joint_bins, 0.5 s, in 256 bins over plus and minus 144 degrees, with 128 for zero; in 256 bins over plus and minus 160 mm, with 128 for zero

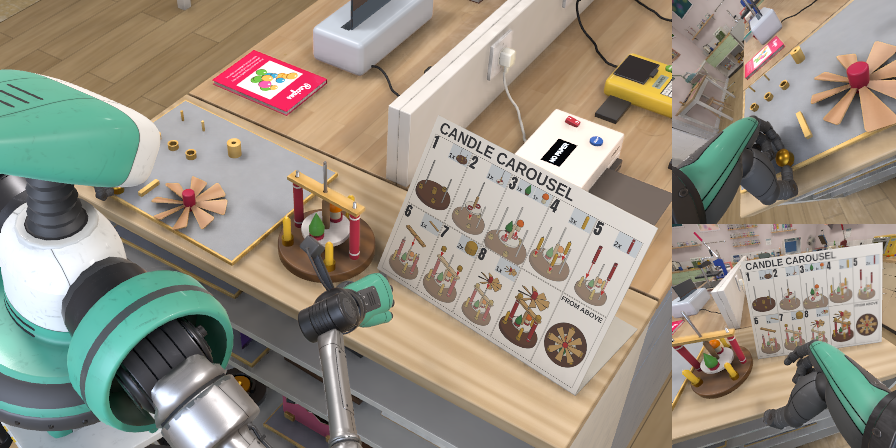R joints 17 64 -34 139 -153 52 -83, 423 -106 124, 18 65 -74, 97 -26 1, 51, tips 15 1 124, 15 92 126, 6 44 74, -10 40 66, -21 39 60. L joints 98 118 -123 124 41 -38 49, 320 483 11, 0 0 -100, -95 -33 0, 13, tips 17 -25 107, 18 -64 108, 6 -44 74, -10 -40 66, -22 -39 59. Torso joints 305. Base. Camera -289 -935 1277, 47 57 -68, 77 -64 -1

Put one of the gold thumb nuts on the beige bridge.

135 132 120 128 127 126 133 136 128 128 128 128 128 128 128 128 128 128 128 128 128 128 128 128 128 128 128 128 128 128 0 129 120 124 130 136 123 128 128 126 128 128 126 128 128 126 128 128 128 128
